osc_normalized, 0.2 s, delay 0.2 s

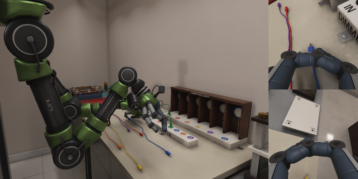R 446 -388 176, -9 -81 -58, -90 -17 39, 0, tips 0 -11 146, 12 -22 97, -12 24 146. L 626 169 12, 2 82 -57, 87 -30 -40, 0, tips 0 11 145, 12 21 98, -12 -25 147. Base. Camera 83 -842 419, 48 86 -19, 87 -49 0

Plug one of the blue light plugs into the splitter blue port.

[0.000, 0.000, 0.000, 0.000, 0.000, 0.000, 1.00, 0.000, 0.000, 0.000, 0.000, 0.000, 0.000, 0.000, 0.000, 0.000, -0.003, 0.001, -0.008, 0.000, 0.000, 0.000, 1.00, 0.000, 0.000, 0.000, 0.000, 0.000, 0.000, 0.000, 0.000, 0.000, 0.000, 0.000, 0.000]
